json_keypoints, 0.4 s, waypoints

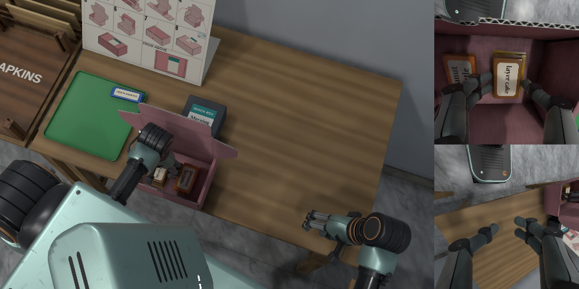R 370 -204 183, 0 42 -91, -1 91 42, 26, tips 0 -22 145, 12 21 146, -12 21 147. L 349 254 33, -1 7 -100, -16 98 7, 49, tips 0 34 146, 12 -32 147, -12 -32 147. Base. Camera 73 -88 1279, 31 18 -93, 49 -87 0
{"right": {"points": [369.8, -254.6, 292.0, 369.8, -224.4, 173.6, 369.3, -183.1, 192.9], "thumb": [0.0, -21.9, 145.2], "index": [11.5, 20.7, 146.4], "middle": [-11.5, 20.9, 146.7]}, "left": {"points": [350.1, 245.9, 152.3, 343.7, 287.8, 34.9, 355.1, 220.1, 30.3], "thumb": [0.0, 33.7, 145.5], "index": [11.5, -32.2, 146.8], "middle": [-11.5, -32.3, 146.7]}, "base": [0.0, 0.0, 0.000]}

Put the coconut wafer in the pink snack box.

{"right": {"points": [369.8, -254.8, 292.0, 369.7, -224.8, 173.6, 369.3, -183.3, 193.0], "index": [11.5, 20.5, 146.5], "middle": [-11.5, 21.2, 146.8]}, "left": {"points": [349.9, 248.0, 200.2, 342.7, 291.2, 82.9, 355.5, 221.0, 78.1], "thumb": [0.0, 35.6, 145.5], "index": [11.5, -33.9, 146.8], "middle": [-11.5, -34.5, 146.7]}}
